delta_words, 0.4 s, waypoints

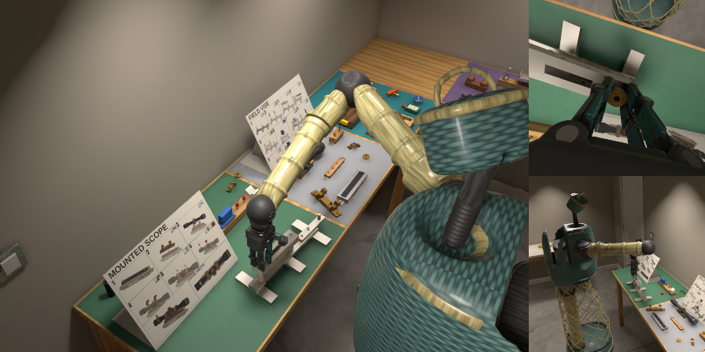R -1 1212 953, 0 100 0, -58 0 -81, 24. Base. Camera 1347, 1 66 75, 100 -1 0

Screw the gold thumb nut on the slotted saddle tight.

R up 2 cw 49 close 24 B500500500
